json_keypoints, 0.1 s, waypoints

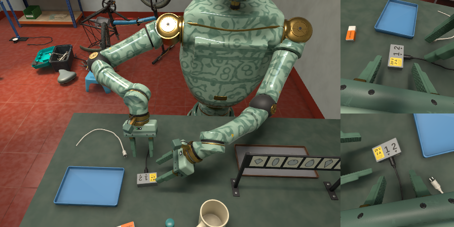R 508 -294 65, 41 8 -91, 5 -100 -7, 50. L 572 -224 64, 15 -77 -62, -99 -12 -9, 65. Camera 988 -141 751, -71 -8 -70, -10 99 -1
{"right": {"points": [459.4, -304.6, 174.3, 506.8, -259.5, 67.8, 510.1, -329.3, 62.8]}, "left": {"points": [553.1, -131.9, 138.7, 529.5, -229.6, 60.5, 613.5, -219.0, 68.2]}}

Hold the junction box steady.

{"right": {"points": [460.4, -303.1, 170.6, 503.0, -258.7, 61.8, 515.8, -327.6, 61.3]}, "left": {"points": [555.3, -136.2, 130.4, 532.3, -237.0, 56.2, 615.8, -221.0, 57.2]}}
